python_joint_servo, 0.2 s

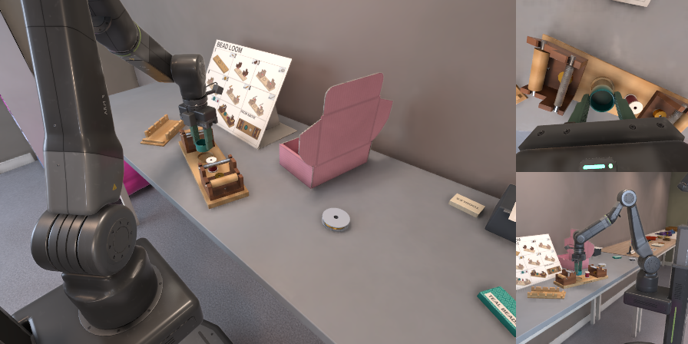R joints -39 31 93 0 56 30, 448 232 73, 0 -1 -100, 16 -99 0, 45. Torso joints 387. Base. Camera 54 -440 514, 55 59 -59, 72 -70 -3
arm.servo_j([-0.683, 0.539, 1.632, -0.003, 0.973, 0.523])
arm.gripper.move(0.045)
torso.move(0.387)
base.move(0.000, 0.000, 0.000)

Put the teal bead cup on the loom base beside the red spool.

arm.servo_j([-0.683, 0.566, 1.648, -0.001, 0.926, 0.522])
arm.gripper.move(0.042)
